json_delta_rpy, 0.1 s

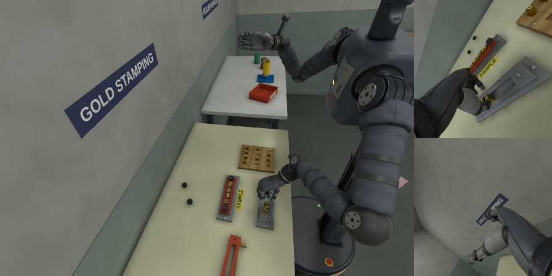R 433 -82 1457, 5 98 17, 98 -9 20, 96, tips 15 -12 123, 21 106 124, 4 106 125, -13 107 122, -28 104 102. L 338 253 907, 0 27 -96, -100 1 0, 16, tips 15 -25 125, 15 -69 125, 7 -43 71, -10 -40 64, -22 -39 60. Base. Camera 396 820 1726, 23 -73 -65, -97 -23 -9

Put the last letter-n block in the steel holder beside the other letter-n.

{"left": {"position": {"x": 3.9, "y": -20.5, "z": 3.8}, "rotation": {"roll": 0.2, "pitch": 0.0, "yaw": 0.0}, "middle": {"middle_x": -0.5, "middle_y": 0.1, "middle_z": 1.1}, "ring": {"ring_x": 0.0, "ring_y": 0.0, "ring_z": 1.3}}}
